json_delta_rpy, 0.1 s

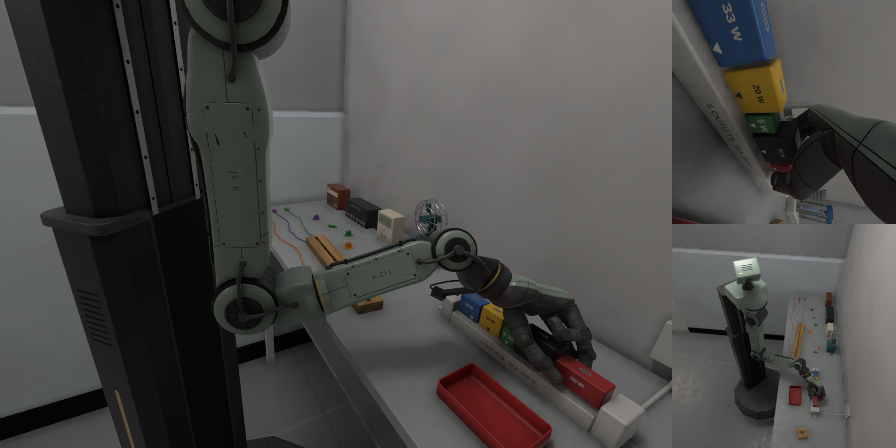R 568 111 898, 51 -50 -70, 74 67 7, 39, tips 16 28 148, 31 85 150, 8 86 149, -14 50 72. Base. Camera 332 -386 1287, -29 89 -36, 95 32 3

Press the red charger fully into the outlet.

{"arm": {"position": {"x": 0.3, "y": -0.2, "z": 4.1}, "rotation": {"roll": 1.7, "pitch": 1.8, "yaw": 0.0}, "ring": {"ring_x": -0.4, "ring_y": -0.5, "ring_z": 2.3}}}
